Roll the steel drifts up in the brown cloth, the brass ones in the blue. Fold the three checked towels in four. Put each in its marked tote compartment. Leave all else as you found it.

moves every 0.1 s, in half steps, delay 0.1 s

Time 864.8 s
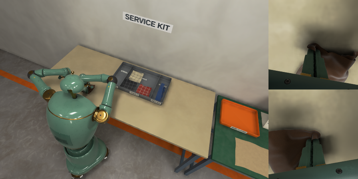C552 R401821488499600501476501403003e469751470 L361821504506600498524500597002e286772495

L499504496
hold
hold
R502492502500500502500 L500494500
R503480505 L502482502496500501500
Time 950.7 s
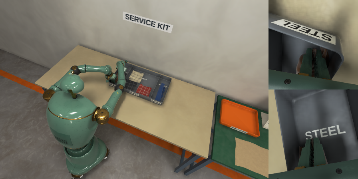C552 R487817567503588547591517461005e484779470 L467818522529596507411524538007e380763508

L498498498
hold
hold
R498500500500500500510 L498498500500500500497
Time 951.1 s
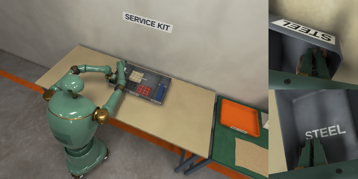C552 R487817567503588547591517461005e484779470 L467818522529596507411524538007e380763508

R498500500500500500503 L500498498
R500498498
hold
R500498498500500500504 L500500500500498500503
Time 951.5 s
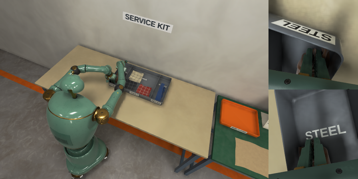C552 R487817567503588547591517461006e484779470 L467818521529596507411524538006e380763508

hold
R500498498500500500504 L500500498500500500505
hold
L500498498
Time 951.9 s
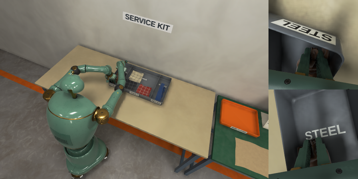C552 R487817567503588547591517461014e484779470 L468818522529596507411524538014e380763508

L500498498
hold
hold
hold
hold
hold
R500498498
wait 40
R500498500500500500506 L500498498500500500505
hold
